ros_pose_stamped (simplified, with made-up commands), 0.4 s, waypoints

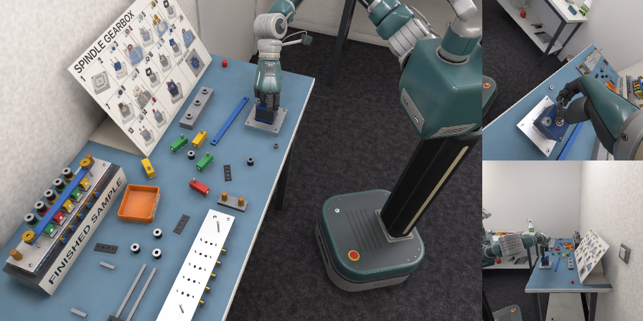R 476 -115 103, -2 0 -100, 23 97 -1, 7, tips 16 37 124, 24 60 125, 6 57 124, -10 43 56, -22 42 51. Base. Camera 713 699 915, -11 -60 -79, -99 17 0
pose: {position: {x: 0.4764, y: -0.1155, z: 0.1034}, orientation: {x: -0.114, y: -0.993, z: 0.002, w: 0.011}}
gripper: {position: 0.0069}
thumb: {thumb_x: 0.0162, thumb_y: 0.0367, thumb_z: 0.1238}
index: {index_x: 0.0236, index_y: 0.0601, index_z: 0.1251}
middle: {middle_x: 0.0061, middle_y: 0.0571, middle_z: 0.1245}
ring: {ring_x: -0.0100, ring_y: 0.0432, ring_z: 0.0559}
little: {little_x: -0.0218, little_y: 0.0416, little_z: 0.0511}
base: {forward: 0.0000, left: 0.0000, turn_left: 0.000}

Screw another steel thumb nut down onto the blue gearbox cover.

pose: {position: {x: 0.4766, y: -0.1152, z: 0.1057}, orientation: {x: -0.160, y: -0.987, z: -0.005, w: 0.007}}
gripper: {position: 0.0096}
thumb: {thumb_x: 0.0158, thumb_y: 0.0349, thumb_z: 0.1240}
index: {index_x: 0.0236, index_y: 0.0621, index_z: 0.1254}
middle: {middle_x: 0.0061, middle_y: 0.0579, middle_z: 0.1245}
ring: {ring_x: -0.0102, ring_y: 0.0435, ring_z: 0.0557}
little: {little_x: -0.0214, little_y: 0.0416, little_z: 0.0512}
base: {forward: -0.0001, left: 0.0001, turn_left: 0.000}
